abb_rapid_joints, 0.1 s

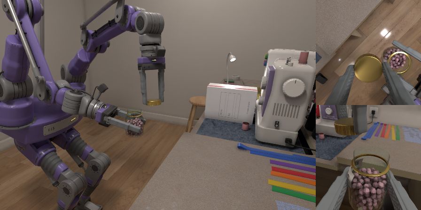R joints 9 16 143 -101 -21 -82, 541 -192 817, 95 20 -26, 20 -98 0, 58. L joints -29 47 64 -4 73 168, 570 -148 898, 10 -9 -99, -65 -76 0, 49. Torso joints 164. Camera 850 -779 1107, -36 88 -31, 92 39 2
T_ROB_R: MoveAbsJ [9.2,16.2,142.6,-101.2,-20.9,-81.9], vmax, fine, tool0;
T_ROB_R: g_MoveTo 57.9;
T_ROB_L: MoveAbsJ [-28.5,47.0,64.1,-3.9,72.6,168.2], vmax, fine, tool0;
T_ROB_L: g_MoveTo 49.0;
Set_torso [163.7];

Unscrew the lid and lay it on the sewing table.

T_ROB_R: MoveAbsJ [11.0,20.6,137.5,-101.1,-20.7,-81.6], vmax, fine, tool0;
T_ROB_R: g_MoveTo 48.3;
T_ROB_L: MoveAbsJ [-24.7,44.5,71.4,-1.8,64.3,168.3], vmax, fine, tool0;
T_ROB_L: g_MoveTo 39.3;
